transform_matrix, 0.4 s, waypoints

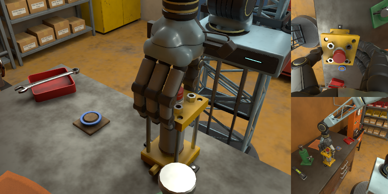R 621 118 1073, 0 1 -100, 100 -2 0, 97, tips 0 -62 176, 30 59 178, 0 59 178, -30 59 178. Base. Camera 1010 342 1398, -65 -49 -58, -61 79 0
matrix: 0.015 1.000 0.000 0.621 1.000 -0.015 0.007 0.118 0.007 0.000 -1.000 1.073; gripper: 0.097; thumb: 0.000 -0.062 0.176; index: 0.030 0.059 0.178; middle: 0.000 0.059 0.178; ring: -0.030 0.059 0.178
base: 0.000 0.000 0.000

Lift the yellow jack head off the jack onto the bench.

matrix: 0.014 1.000 0.001 0.620 1.000 -0.014 0.006 0.122 0.006 0.001 -1.000 1.136; gripper: 0.082; thumb: 0.000 -0.023 0.171; index: 0.030 0.037 0.177; middle: 0.000 0.037 0.177; ring: -0.030 0.037 0.177
